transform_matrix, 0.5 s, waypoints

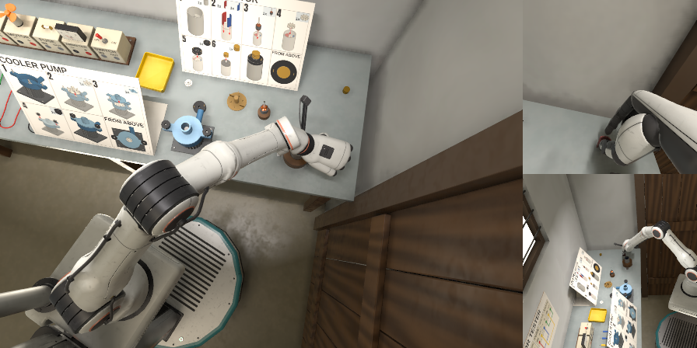R 744 -295 57, 34 -3 -94, 14 -99 8, 3, tips 22 49 176, 23 84 178, 9 62 105, -14 57 93, -31 55 85. Camera 349 -257 1114, 18 11 -98, 53 -85 1
matrix: 0.929 0.139 0.342 0.744 0.158 -0.987 -0.029 -0.295 0.334 0.081 -0.939 0.057; gripper: 0.003; thumb: 0.022 0.049 0.176; index: 0.023 0.084 0.178; middle: 0.009 0.062 0.105; ring: -0.014 0.057 0.093; little: -0.031 0.055 0.085

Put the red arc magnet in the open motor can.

matrix: 0.929 0.138 0.345 0.743 0.157 -0.987 -0.029 -0.295 0.336 0.081 -0.938 0.055; gripper: 0.000; thumb: 0.022 0.053 0.176; index: 0.023 0.078 0.178; little: -0.030 0.055 0.084
